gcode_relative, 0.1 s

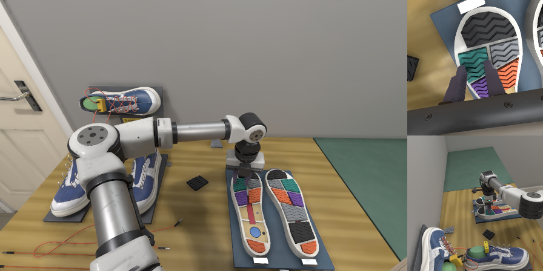R 557 -310 863, 0 -1 -100, -54 -84 1, 28. Base. Camera 249 -35 1372, 72 -32 -62, -40 -91 0

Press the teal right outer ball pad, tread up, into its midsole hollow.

G91 G1 X0.1 Y0.0 Z-1.4
